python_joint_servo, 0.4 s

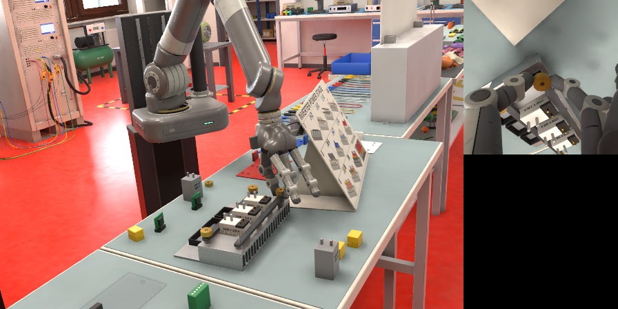R joints -27 30 -17 112 5 36 -14, 592 114 79, 16 1 -99, 98 10 16, 22, tips 0 -23 175, 30 110 168, 0 23 178, -30 110 168. Torso joints 724. Base. Camera 1642 -448 606, -87 36 -34, 41 91 -8
arm.servo_j([-0.471, 0.516, -0.298, 1.954, 0.079, 0.631, -0.240])
arm.gripper.move(0.022)
arm.move_thumb(0.000, -0.023, 0.175)
arm.move_index(0.030, 0.110, 0.168)
arm.move_middle(0.000, 0.023, 0.178)
arm.move_ring(-0.030, 0.110, 0.168)
torso.move(0.724)
base.move(0.000, 0.000, 0.000)

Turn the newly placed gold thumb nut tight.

arm.servo_j([-0.202, 0.512, -0.049, 1.934, 0.044, 0.666, -0.940])
arm.gripper.move(0.007)
arm.move_thumb(0.000, -0.016, 0.173)
arm.move_index(0.030, 0.118, 0.163)
arm.move_middle(0.000, 0.010, 0.174)
arm.move_ring(-0.030, 0.117, 0.163)
